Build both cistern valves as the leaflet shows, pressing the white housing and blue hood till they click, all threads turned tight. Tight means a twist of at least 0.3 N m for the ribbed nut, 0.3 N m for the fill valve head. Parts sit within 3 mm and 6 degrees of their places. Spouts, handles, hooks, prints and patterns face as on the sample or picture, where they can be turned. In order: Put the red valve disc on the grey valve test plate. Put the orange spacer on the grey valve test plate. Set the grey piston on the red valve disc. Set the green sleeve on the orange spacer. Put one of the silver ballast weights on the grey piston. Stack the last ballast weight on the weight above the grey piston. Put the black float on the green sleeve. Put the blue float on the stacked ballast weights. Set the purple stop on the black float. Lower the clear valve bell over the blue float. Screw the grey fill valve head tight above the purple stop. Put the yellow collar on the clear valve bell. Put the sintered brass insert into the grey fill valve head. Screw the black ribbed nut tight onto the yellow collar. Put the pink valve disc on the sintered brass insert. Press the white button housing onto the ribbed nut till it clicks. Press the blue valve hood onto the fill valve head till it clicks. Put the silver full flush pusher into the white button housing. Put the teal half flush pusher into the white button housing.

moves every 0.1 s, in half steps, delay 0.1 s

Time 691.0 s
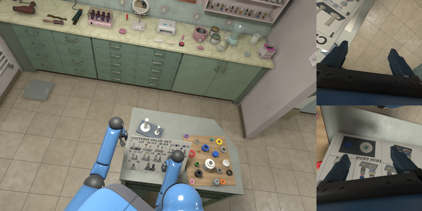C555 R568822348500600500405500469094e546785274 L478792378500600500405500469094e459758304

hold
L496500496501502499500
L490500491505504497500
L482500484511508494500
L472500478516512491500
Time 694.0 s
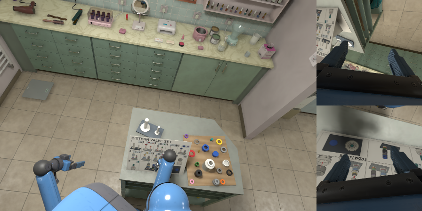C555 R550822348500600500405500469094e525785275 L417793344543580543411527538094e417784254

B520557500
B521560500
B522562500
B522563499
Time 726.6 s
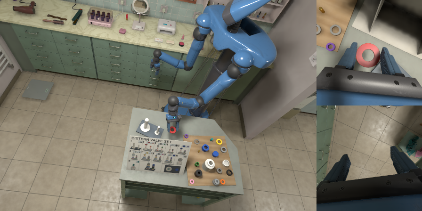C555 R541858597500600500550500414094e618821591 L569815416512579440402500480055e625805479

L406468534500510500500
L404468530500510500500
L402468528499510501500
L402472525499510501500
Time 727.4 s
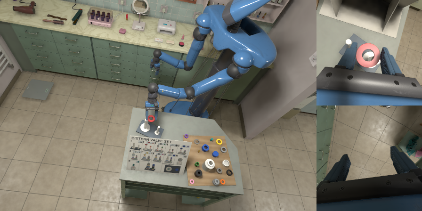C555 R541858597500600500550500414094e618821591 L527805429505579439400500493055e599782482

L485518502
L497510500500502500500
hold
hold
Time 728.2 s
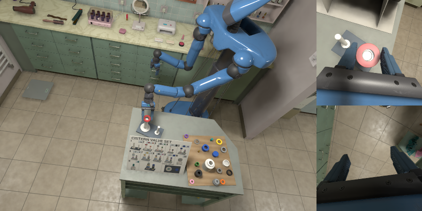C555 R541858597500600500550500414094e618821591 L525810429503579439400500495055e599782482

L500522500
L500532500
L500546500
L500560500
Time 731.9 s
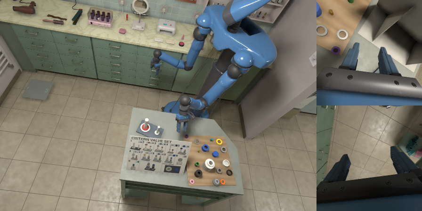C555 R541858597500600500550500414094e618821591 L597810407508579439410479461046e643814478

L599510446501480499500
L596510443503480497500
L594510439505478497500
L590508435507478495500
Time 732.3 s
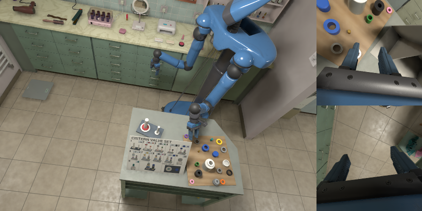C555 R541858597500600500550500414094e618821591 L615812396517580443416481449046e650815473

L587508433505480494500
L584510430507480495500
L582508426507478495500
L579508423507478495500
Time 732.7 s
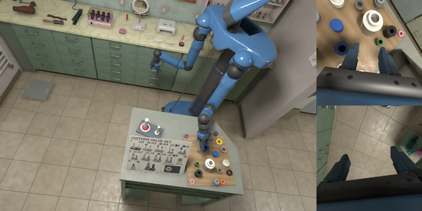C555 R541858597500600500550500414094e618821591 L635814381528583451425487435046e652812463

L573508421508480497500
L569508417508480497500
L566510414507480495500
L563512414507480495500
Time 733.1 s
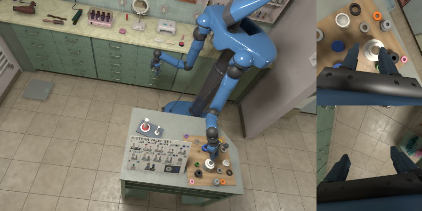C555 R541858597500600500550500414094e618821591 L651816363537585462436494424046e655805448

L562516416505482497500
L560524417503482497500
L559536419503482497500
L550550429503486497500
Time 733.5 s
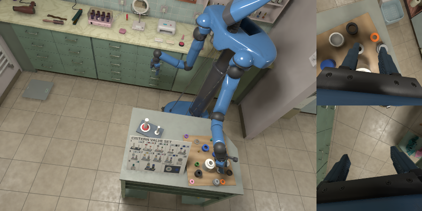C555 R541858597500600500550500414094e618821591 L665821344545585472448499415046e658793433

L539560444501490499500
L522556466500494500500
L509546484499496499500
L500530494
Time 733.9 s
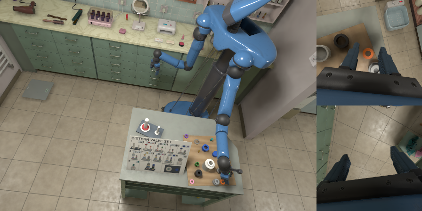C555 R541858596500600500550500414094e618821591 L674835333548585477455501411046e660784426

L497514497
hold
hold
L499500501
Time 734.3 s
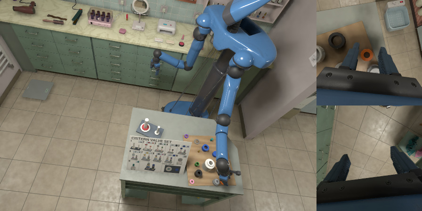C555 R541858597500600500550500414094e618821591 L673837333548584476455501411046e659784426

hold
L500502500
L500510500
L499520501
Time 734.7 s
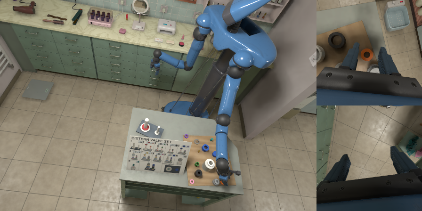C555 R541858597500600500550500414094e618821591 L673837333548584476455501411046e659784426

L499536501499502501500
L499546501
L500540503
L500524500
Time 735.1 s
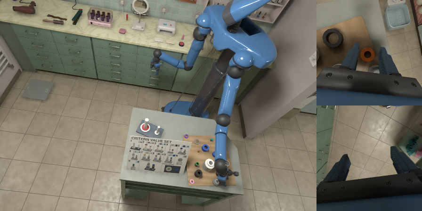C555 R541858596500600500550500414094e618821591 L673846334548585476454500411046e659784426

L500512500
hold
hold
L500498500501500501460
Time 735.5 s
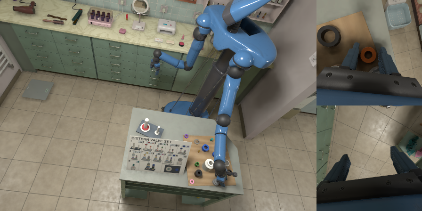C555 R541858597500600500550500414094e618821591 L673848334547585476454500411046e659783425

L500500500501500501460
L500500500500500500460
hold
hold
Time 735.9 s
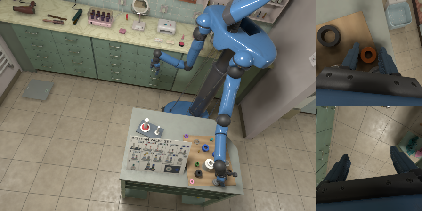C555 R541858596500600500550500414094e618821591 L673848334547585476454500411042e659783425

L500498500500500500465
L500496500
L500486500
L500474503
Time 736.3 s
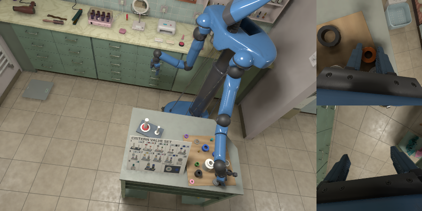C555 R541858596500600500550500414094e618821591 L673847333547585476454500411033e659783425

L497452516499502501500
L495434533499504501500
L490434556500506500500
L486444573500508500500
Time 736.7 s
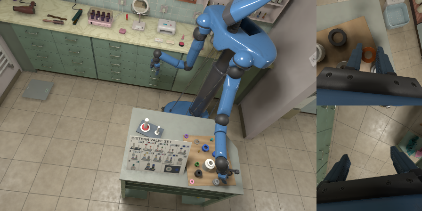C555 R541858596500600500550500414094e618821591 L671834340545585474451499413033e660794434

L485458586500510500500
L483470594500512500500
L480480600499512501500
L479486602497512503500
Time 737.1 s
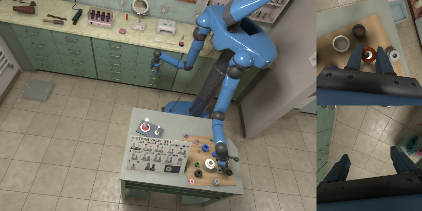C555 R541858596500600500550500414094e618821591 L667827361542585468444497417033e661807451

L470488597496514502500
L457488593496516502500
L443490585496518502500
L429490576496520502500
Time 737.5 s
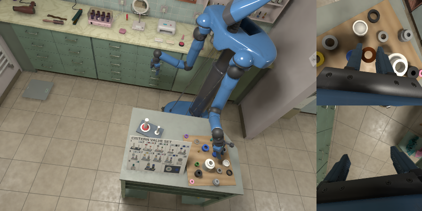C555 R541858597500600500550500414094e618821591 L658824381536584460434493425033e661816469

L419488567495520503500
L413488559495518503500
L408490552495518503500
L402490547495520506500
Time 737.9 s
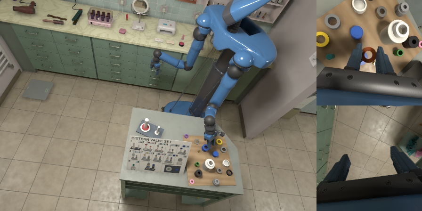C555 R541858597500600500550500414094e618821591 L642822393529583453425489435033e659818478

L400488543495520506500
L397488540496520504500
L396488536497520503500
L397488531499518504500
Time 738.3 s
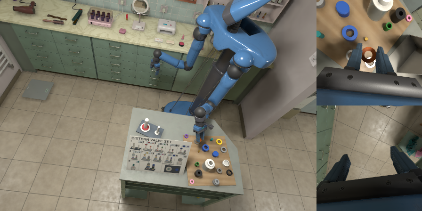C555 R541858597500600500550500414094e618821591 L617819403518582445416484449033e654818480

L397488529500518503500
L395488527500518503500
L394488526501516501500
L395488524500516500500
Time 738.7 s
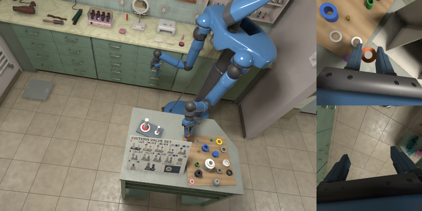C555 R541858597500600500550500414094e618821591 L594816410510582444410483460033e643814479

L398488524501516499500
L398488524503516497500
L398486524502516494500
L398488524502514494500
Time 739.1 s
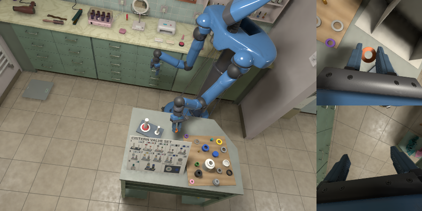C555 R541858597500600500550500414094e618821591 L574814414506582444406486469033e629808477

L405492523505512491500
L415496521508508485500
L436504515508506485500
L457510510506504490500
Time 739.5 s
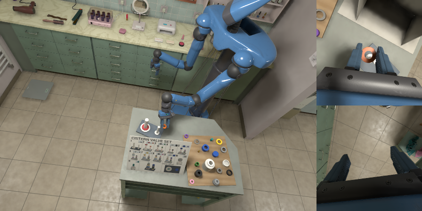C555 R541858597500600500550500414094e618821591 L552813419511584447403497476033e614797476

L478510504
L492506503500502500500
L499504501
hold
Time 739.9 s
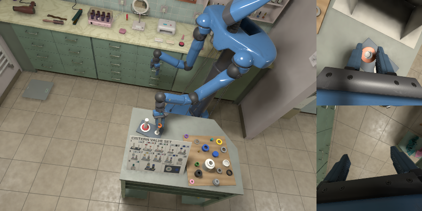C555 R541858597500600500550500414094e618821591 L549815420512585448403500478033e612795476

hold
L501510499501500499500
L501520499
L501522499
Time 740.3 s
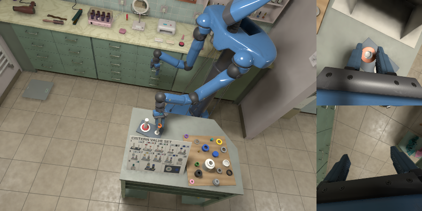C555 R541858597500600500550500414094e618821591 L549817420512585448403500478033e613795476

L500524500
L501536501
L501548501
L500562500
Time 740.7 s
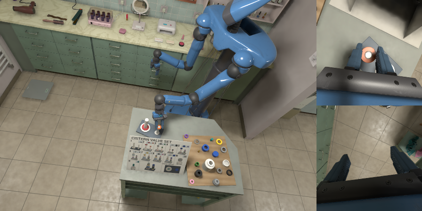C555 R541858597500600500550500414094e618821591 L550824420512585448403500478033e615797477

L500570500
L501570501
L501562501
L500544500
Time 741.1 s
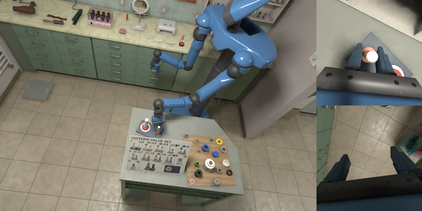C555 R541858597500600500550500414094e618821591 L550840420512585448403500478033e617800478

L500526500500500500513
L501510501
L500502500
hold
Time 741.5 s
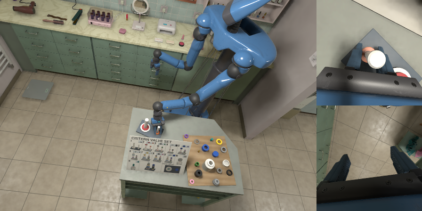C555 R541858597500600500550500414094e618821591 L550844420512585448403500478045e617800478

hold
hold
L500486500
L501470501
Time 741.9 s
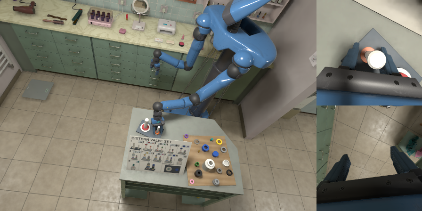C555 R541858597500600500550500414094e618821591 L549842420512585448403500478046e617800478

L501446501499500504500
L500424500496502507500
L500406500496502504500
L506400500497500503511
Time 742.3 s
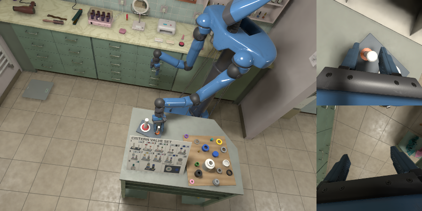C555 R541858597500600500550500414094e618821591 L550827420509584447402496479046e617799478

L529414494497500503500
L557436487496498502500
L583470482496496502500
L601496480496494502500
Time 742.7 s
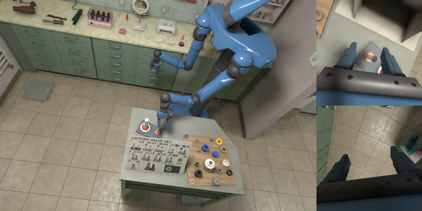C555 R541858597500600500550500414094e618821591 L563813417507583444403493477057e622803477

L606512480494494500500
L605516478496494499500
L604518480497492497500
L604518480497492497500
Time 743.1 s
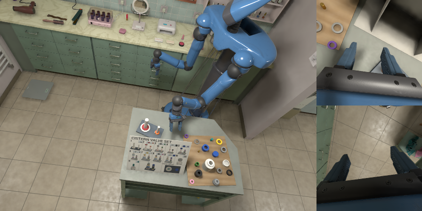C555 R541858597500600500550500414094e618821591 L587817413510581442404493473057e637812479

L604518480498492496500
L605516478498492496500
L605516478498492496500
L604518480500492494500
